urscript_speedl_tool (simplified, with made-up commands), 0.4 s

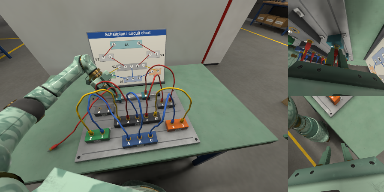R 438 315 101, -40 90 16, 36 -1 93, 34. L -169 424 417, 61 76 -24, 37 -1 93, 13. Base. Head 12 47. Camera 496, 0 73 68, 100 0 0

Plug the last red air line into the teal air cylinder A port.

right: speedl(in_tool([0.000, 0.000, 0.000, 0.00, 0.00, 0.00]), a=5)
right: rq_move(177)
left: speedl(in_tool([0.018, 0.000, 0.021, 0.00, 0.00, 0.00]), a=5)
left: rq_move(255)
set_base([0.000, 0.000, 0.000])
set_head([0.00, 0.00])
